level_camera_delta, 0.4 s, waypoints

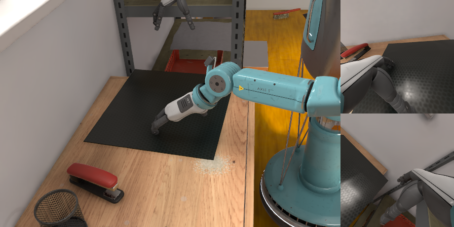R -21 449 1074, 0 100 0, -98 0 20, 96, tips 15 -12 123, 21 106 124, 4 106 125. L -19 589 750, -2 88 48, 96 -11 24, 96, tips 15 22 117, 21 -117 118, 5 -119 118. Camera 1411, -5 60 80, 100 8 0

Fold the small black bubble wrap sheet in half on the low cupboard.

R500500500500500500500 L479479529471530506500t500501500i500500500m498503502
